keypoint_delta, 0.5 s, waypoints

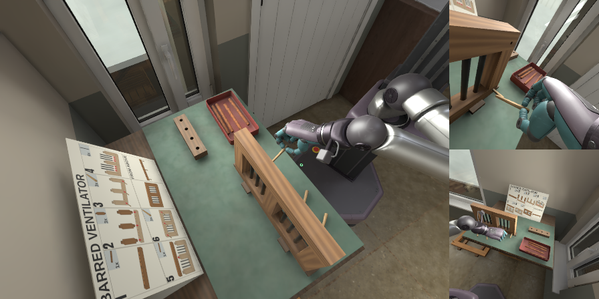R 146 593 363, -27 96 1, -68 -20 71, 0, tips 18 35 106, 19 53 108, 6 44 64, -10 42 57, -22 41 52. Base. Camera 707, -5 85 53, 100 6 0

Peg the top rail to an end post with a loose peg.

R471422504471490535480484539t500504498i501495497m500500500r500499500l500500500 B500500500
